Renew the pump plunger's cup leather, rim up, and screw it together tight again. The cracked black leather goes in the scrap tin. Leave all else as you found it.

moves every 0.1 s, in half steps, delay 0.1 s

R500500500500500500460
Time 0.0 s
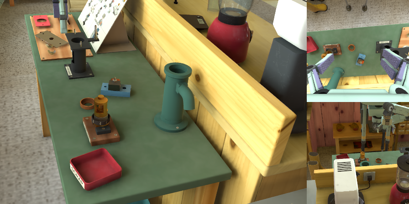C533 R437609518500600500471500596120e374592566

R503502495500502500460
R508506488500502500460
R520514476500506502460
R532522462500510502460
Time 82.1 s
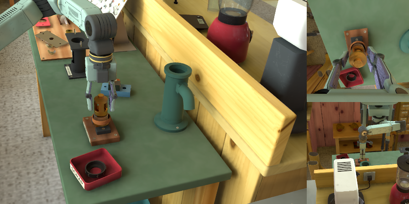C533 R473653476500600500597500524051e418599548

R500500500500502500477
R500500500500506500500
R500500500500524500500e507514503
R500500500500548500500
R500500500500576500500
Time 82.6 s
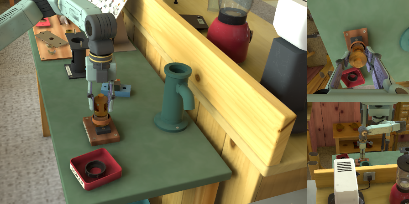C533 R473653476500600500599500512040e419602548

R500500500500596500500
R500500500500608500500e519542505
R500500500500610500500
R500500500500610500500
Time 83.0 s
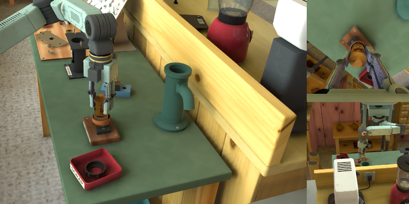C533 R473653476500600500584500446039e422609549

R500500500500610500500e508516499
R500500500500610500500e502506500
R500500500500608500500e502506500
R500500500500608500500e498496500
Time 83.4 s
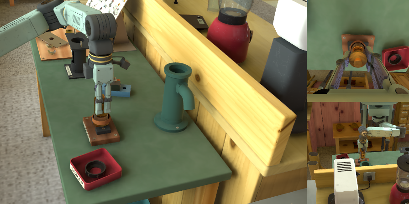C533 R473653476500600500520500402039e424612549

R500500500500608500500
R500500500500608500500e500494498
R500500500500608500500
R500500500500610500500e504508499
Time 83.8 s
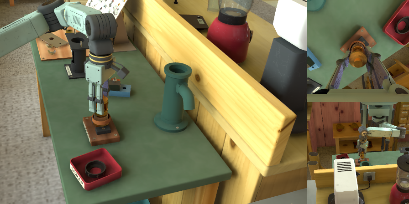C533 R473653476500600500445500416039e424612550

R500500500500610500500e500496498
R500500500500610500500
R500500500500610500500e498492498
R500500500500608500500
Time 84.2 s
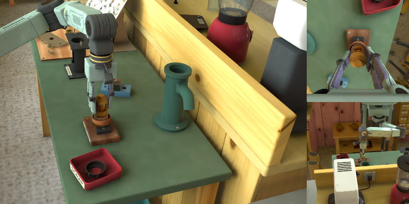C533 R473653476500600500402500481039e424612549

R500500500500608500500e498496500
R500500500500610500500e498496500
R500500500500608500500
R500500500500610500500e500498500
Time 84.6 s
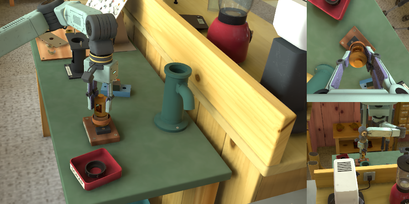C533 R473653476500600500418500557039e424613549

R500500500500606500500
R500500500500600500500e498496500
R500500500500586500500e494486499
R500500500500558500500
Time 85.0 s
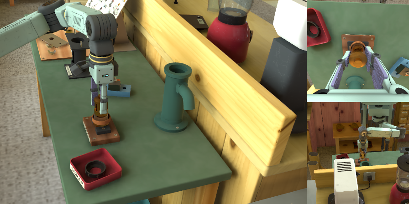C533 R473653476500600500476500597039e423611549

R500500500500530500512
R500500500500508500500
R500500500500490500500
R500500500500454500500
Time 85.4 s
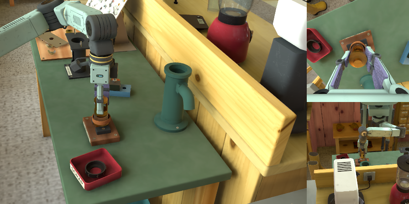C533 R473653476500600500495500600047e423611549

R500500500500420500500
R500500500500398500500
R500500500500390500500
R500498500500384500500e490480500
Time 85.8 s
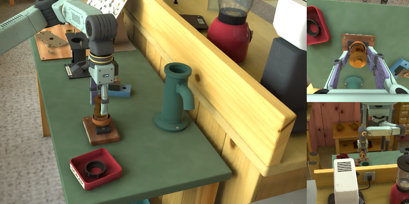C533 R473653476500600500441500581051e421605549

R500500502500384500500e494488499
R500500500500386500500e500504502
R500500500500384500500
R500500500500386500500e498498500
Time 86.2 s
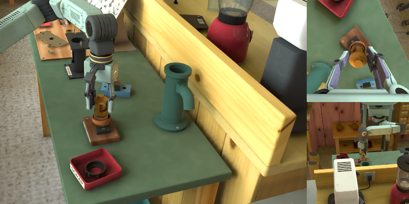C533 R473653476500600500400500510051e420603549

R500500500500384500500e498498500
R500500500500384500500e502504502
R500500500502388500500e500498500
R500500500500386500500e502502500
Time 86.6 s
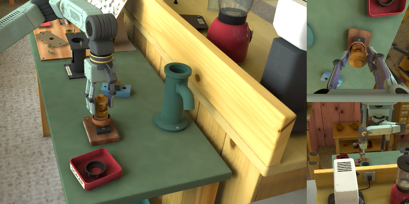C533 R473653476500600500426500433051e420603549

R500500500500384500500e498498500
R500500500500384500500e500502500
R500500500500384500500e498498500
R500500500500386500500e500500500
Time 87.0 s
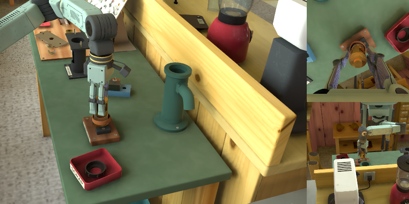C533 R473653476500600500500500400051e420603549

R500500500500386500500e500498500
R500500500500384500500e502504500
R500500500500386500500e500500500
R500500500500386500500e502502500
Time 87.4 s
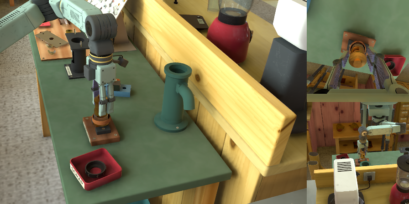C533 R473653476500600500574500433051e420603549

R500500500500386500500e500498500
R500500500500390500500
R498500500500402500500
R500498500500440500500
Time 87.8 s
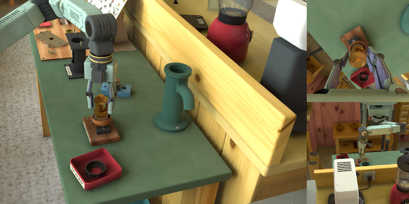C533 R473653476500600500600500507051e418600548

R500500500500478500500
hold
hold
R500500500500504500477
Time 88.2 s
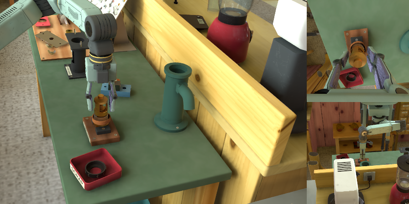C533 R473653476500600500597500525051e418598548

R500500500500508500500
R500500500500524500500
R500500500500548500500e511526504
R500500500500576500500
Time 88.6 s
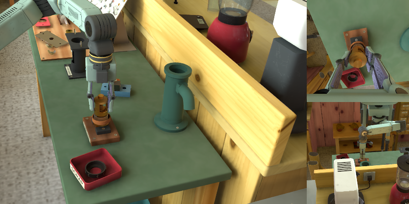C533 R473653476501600500599499513039e419601548

R500500500500598502500
R500500500500604502500
R500500500500608502500
R500500500501610504500
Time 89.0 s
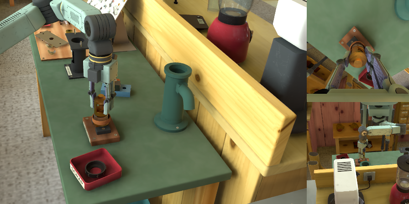C533 R473653476502600500584499446038e422608550

R500500500501610504500
R500500500503608504500e510510496
R500500500502608502500
R500500500504608501500e501488494
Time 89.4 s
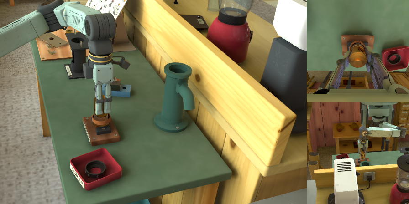C533 R473653476501600499521498402038e423613550

R500500500504610501500
R500500500504610499500e505500495
R500500500504610499500e501492496
R500500500504610499500
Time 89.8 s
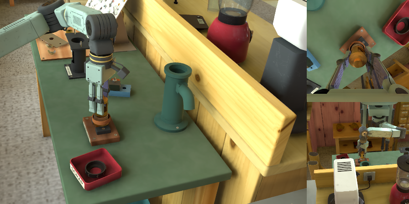C533 R473653476500600498445499417038e424613550

R500500500504608497500e497488496
R500500500504608497500
R500500500502610498500e496492501
R500500500501612496500e496490501
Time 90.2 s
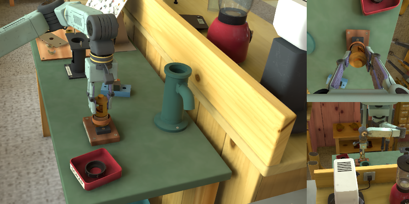C533 R473653476499600499402499480038e424613549

R500500500501612496500
R500500500499608496500e496498503
R500500500499608496500
R500500500499608496500e494496503
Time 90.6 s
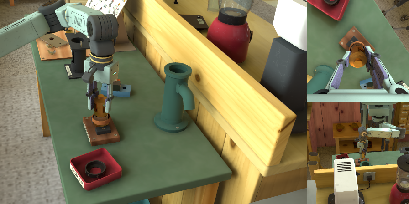C533 R473653476499600500418499557038e424613549

R500500500497606496500e493494505
R500500500497598496500
R500500500498584498500e499506504
R500500500498556498500e493494505
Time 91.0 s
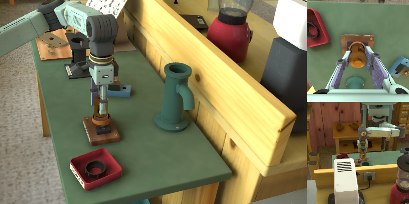C533 R473653476499600501477498597038e424612549

R500500500496530499513e489488506
R500500500496508499500
R500500500498488498500
R500500500500454500500
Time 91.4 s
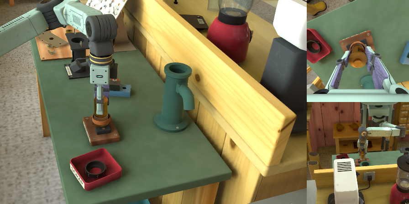C533 R473653476500600500495500600049e423610549

R500500500500420500500
R502500500500398498500
R500500500500388498500
R500500500500388500500e494488499
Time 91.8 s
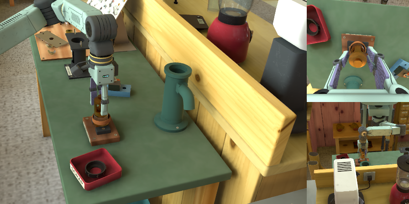C533 R473653476500600500441500580051e420604549

R500500500498384500500e498498500
R500500500498384500500e502506502
R500498500500386500500e498498500
R500500500500386500500e502504500
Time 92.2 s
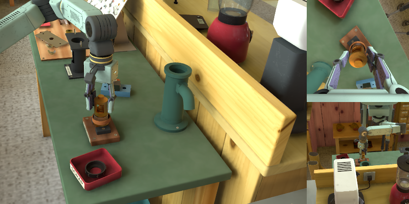C533 R473653476500600500400500509051e420604549

R500500500500386500500e500498500
R500500500500386500500e502502500
R500500500500386500500e500500500
R500502500500386500500e502504500
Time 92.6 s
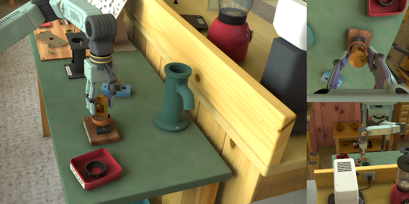C533 R473653476500600500426500433051e420604549

R500500500500386500500e498498500
R500500500500386500500e502502500
R500500500500384500500
R500500500500384500500e500498500
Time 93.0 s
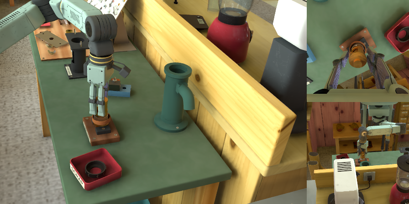C533 R473653476500600500500500400051e420603549

R498498500500386500500e498498500
R500500500500386500500e502508502
R500500500500384500500e498496498
R500500500500384500500e502504500
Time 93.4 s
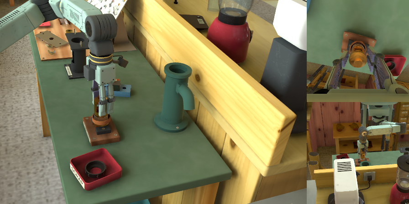C533 R473653476500600500574500432051e420603549

R500500500500386500500e500496498
R500500500500394500500
R500500500500404500500e491480495
R500500500500440500500
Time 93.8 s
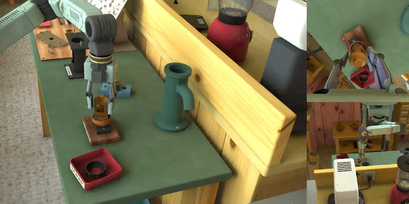C533 R473653476500600500600500506051e418600548

R500500500500476500500
hold
hold
R500500500500504500477
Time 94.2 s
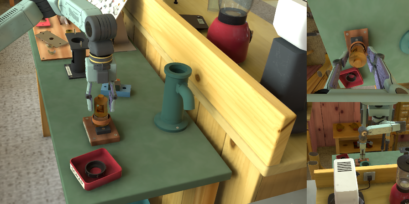C533 R473653476500600500597500525051e418600548

R500500500500508500500
R500500500500524500500
R500500500500548500500e511524506
R500502500500578500500
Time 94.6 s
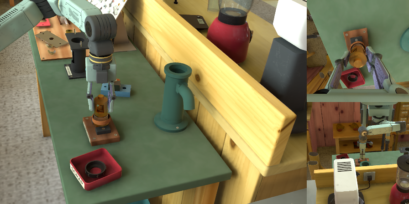C533 R472653476500600500599500512039e419602549

R502502500500600500500
R502502500500610500500
R502502500500612500500
R500502500498612500500
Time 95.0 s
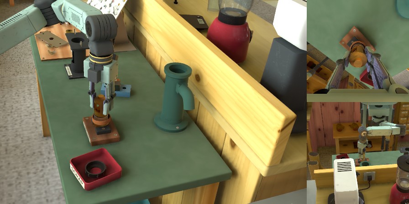C533 R473653476500600501583500444039e423610549

R500502500498616500500e504514501
R500502500498616500500
R500502500498612500500e498502502
R500502500498614500500e498502502
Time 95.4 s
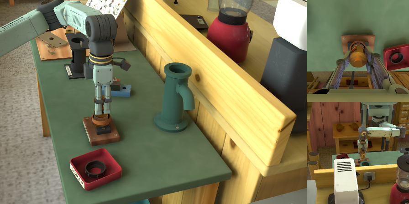C533 R473653476500600501515501401039e424612549

R500502500498614500500e496498503
R500502500498614500500e498502502
R500502500498616502500e502508502
R500502500498614502500e500500500
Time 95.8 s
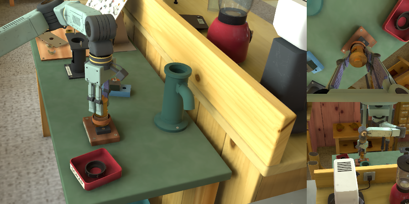C533 R473653476501600500437501423039e424612549

R500502500500612502500
R500502500500614502500e500498500
R500502500500614502500e502502500
R500502500500614502500e500496498
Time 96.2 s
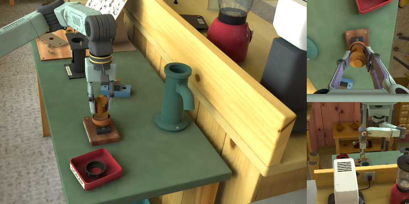C533 R473653476501600500400501493039e423612550

R500502500500616502500e502500498
R500502500500614502500e504504497
R500502500502610502500e502498498
R500502500502602502500
